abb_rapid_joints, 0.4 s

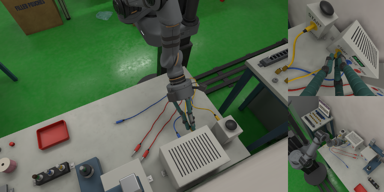R joints -24 -75 50 120 22 -42 98, 152 593 79, -1 72 -69, -1 69 72, 15. Torso joints 820. Base. Camera 425 791 815, -18 -49 -86, -92 40 -4
MoveAbsJ [-23.8,-75.4,50.1,119.7,21.6,-42.2,98.1], vmax, fine, tool0;
g_MoveTo 15.2;
Set_torso [820.3];
Set_base [0.0,0.0,0.0];

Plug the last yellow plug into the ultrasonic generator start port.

MoveAbsJ [-23.6,-75.3,50.0,119.7,20.7,-42.1,98.2], vmax, fine, tool0;
g_MoveTo 25.3;
